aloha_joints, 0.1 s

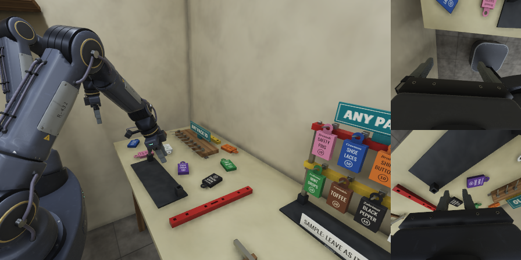R joints -46 54 -9 91 -34 39 92, 484 87 141, 33 -2 -94, 44 89 14, 32. L joints 37 6 -10 102 -15 59 -40, 290 510 223, 0 0 -100, 0 -100 0, 110. Torso joints 511. Base. Camera 246 -620 559, 45 81 -38, 87 -49 -2
[0.644, 0.099, -0.175, 1.779, -0.259, 1.021, -0.706, 1.00, -0.803, 0.940, -0.164, 1.584, -0.589, 0.679, 1.598, 0.29, 0.511, 0.000, 0.000, 0.000]

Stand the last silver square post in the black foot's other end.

[0.644, 0.099, -0.175, 1.780, -0.259, 1.021, -0.707, 1.00, -0.647, 0.885, -0.126, 1.620, -0.536, 0.673, 1.540, 0.29, 0.511, 0.000, 0.000, 0.000]
